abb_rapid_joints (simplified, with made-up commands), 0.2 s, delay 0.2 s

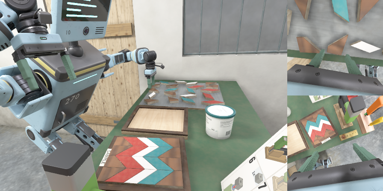R joints 163 66 -77 120 -70 115 -123, 399 -332 331, 33 -8 -94, -1 -100 8, 110. L joints 138 97 -98 128 92 -94 33, 352 453 59, -1 0 -100, 3 -100 0, 65. Torso joints 265. Base. Camera 814 -640 444, -41 84 -36, 91 41 -7
T_ROB_R: MoveAbsJ [163.2,65.8,-76.9,119.8,-70.0,115.2,-122.8], v10, fine, tool0;
T_ROB_R: g_MoveTo 110.0;
T_ROB_L: MoveAbsJ [137.5,97.5,-97.6,128.3,91.6,-94.4,32.6], v10, fine, tool0;
T_ROB_L: g_MoveTo 65.3;
Set_torso [264.9];
Set_base [0.0,0.0,0.0];

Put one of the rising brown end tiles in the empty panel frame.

T_ROB_L: MoveAbsJ [137.0,97.7,-98.0,128.4,90.9,-93.6,32.4], v10, fine, tool0;
